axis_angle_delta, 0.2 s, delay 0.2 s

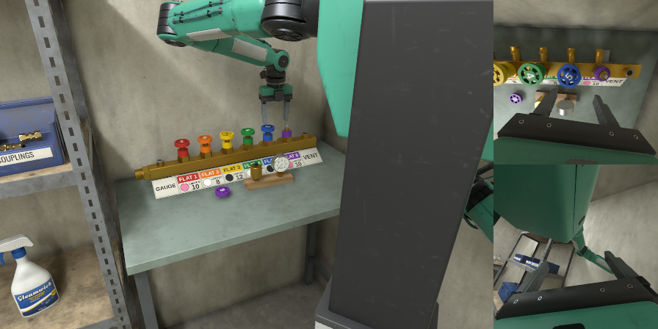R 158 25 331, -13 79 60, 90 -16 41, 110. L 505 485 197, 0 0 -100, 69 -73 0, 70. Base. Camera -581 -15 609, 77 45 -45, 49 -87 -2

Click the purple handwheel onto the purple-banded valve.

right position: 0.0 0.0 0.0; rotation: 0.67 0.58 -0.46 0.1
left position: -9.1 2.2 -2.7; rotation: 0.01 0.01 1.00 16.1
base: 0.0 0.0 0.0
